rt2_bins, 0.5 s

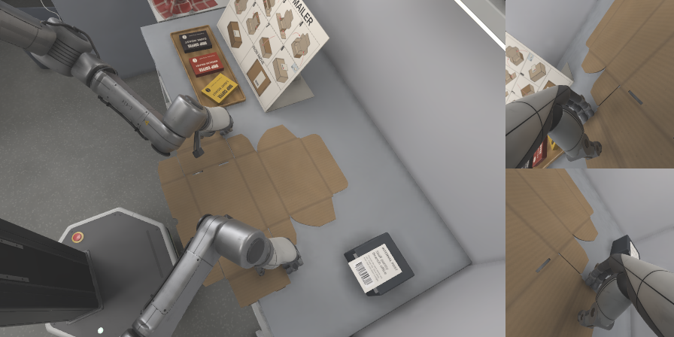R 522 -279 823, -14 -30 -94, 99 -8 -12, 49, tips 13 18 134, 25 83 135, 6 83 135, -11 84 131. L 524 143 823, -13 30 -94, -99 -6 12, 49, tips 13 -19 134, 25 -84 136, 6 -83 136, -11 -84 131. Base. Camera 361 -311 1622, 26 34 -90, 90 -42 10

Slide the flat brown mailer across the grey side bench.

0 127 135 172 128 128 128 137 128 128 128 128 128 128 128 128 128 128 128 128 129 120 172 128 128 128 139 128 128 128 128 128 128 128 128 128 128 128 128 128 128 128
